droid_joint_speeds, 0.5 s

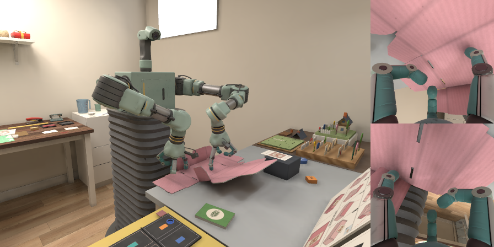R joints 95 29 -118 114 -103 77 -26, 363 -117 825, -25 2 -97, -11 -99 1, 62, tips 0 -80 147, 16 9 109, -17 9 108. L joints 86 24 -102 106 -136 112 -44, 447 128 836, 0 24 -97, -1 -97 -24, 61, tips 0 78 147, 17 -9 108, -16 -9 108. Torso joints 336. Base. Camera 1033 -678 1236, -70 67 -22, 69 72 1

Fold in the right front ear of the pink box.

[0.00, 0.01, 0.00, -0.01, 0.01, 0.00, -0.02, 0.55, 0.000, 0.000, 0.000, 0.000, 0.000, 0.000, 0.000, 0.000, 0.000, 0.00, 0.00, 0.00, 0.00, 0.00, 0.00, 0.00, 0.55, 0.000, 0.000, 0.000, 0.000, 0.000, 0.000, 0.000, 0.000, 0.000, 0.000, 0.000, 0.000, 0.000]
